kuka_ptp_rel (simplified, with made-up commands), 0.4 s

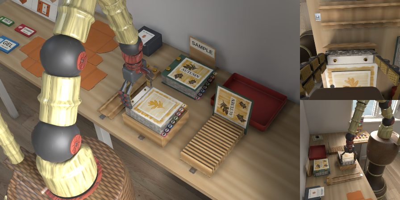R joints -17 35 12 114 0 18 -72, 510 144 897, 0 0 -100, 100 -2 0, 128. Torso joints 319. Base. Camera -253 -620 2075, 49 45 -75, 61 -79 -8

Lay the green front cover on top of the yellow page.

PTP_REL {A1 0.94, A2 -3.28, A3 -1.08, A4 1.17, A5 0.07, A6 3.19, A7 -1.01}
